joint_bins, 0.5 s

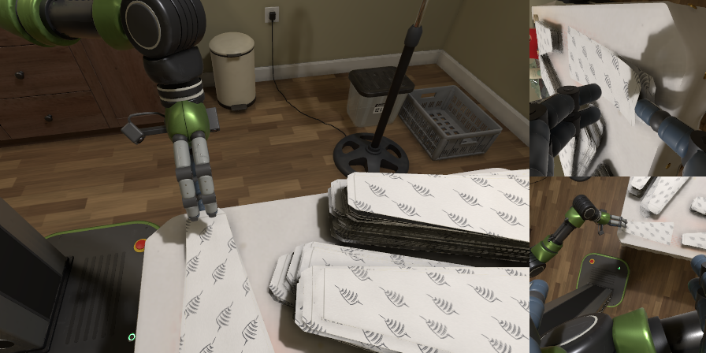R joints 59 83 144 -26 90 -5, 217 -247 1389, 33 20 -92, 31 -95 -9, 126, tips 0 -75 146, 12 74 147, -12 74 147. L joints -35 3 95 11 -88 -51, 419 -148 782, 5 -81 -58, -4 58 -81, 30, tips 0 25 145, 12 -23 147, -12 -23 146. Torso joints 594. Camera 463 -401 1115, 11 66 -75, 99 -17 -1

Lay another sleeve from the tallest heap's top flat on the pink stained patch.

128 128 128 128 128 128 255 128 128 128 128 128 128 128 128 128 131 125 133 126 125 125 64 128 128 128 128 128 128 128 128 128 128
